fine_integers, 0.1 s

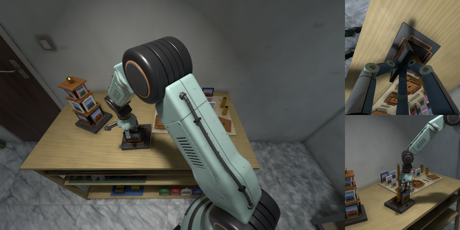R 534 93 137, 10 -5 -99, 85 -51 11, 3, tips 0 -16 146, 6 3 146, -5 3 146. Base. Head -34 47. Camera 35 166 764, 56 -38 -74, -56 -83 0
53436,9310,13735,26535,15068,931,348,0,-1639,14642,609,339,14583,-484,330,14633,0,0,0,-5930,8257

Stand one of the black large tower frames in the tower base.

53377,9243,13734,26639,15118,994,388,0,-85,13866,-1113,-709,13364,1338,-828,13293,-1,-3,-1,-5924,8257
